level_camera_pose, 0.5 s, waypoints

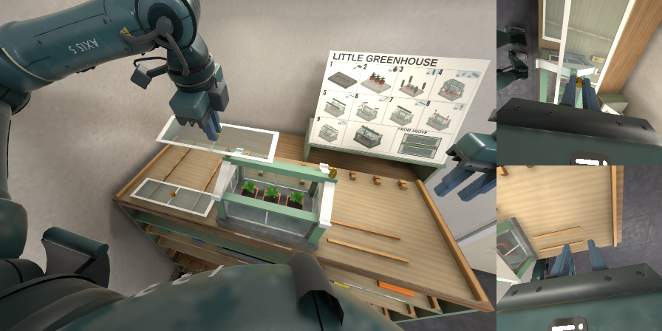R 419 284 216, 0 100 0, 96 0 -27, 32. L -75 212 325, 7 96 27, 26 -28 92, 13. Base. Camera 490, 0 70 72, 100 0 0
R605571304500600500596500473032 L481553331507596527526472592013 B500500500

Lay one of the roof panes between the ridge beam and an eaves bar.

L509564310514588546524452585000
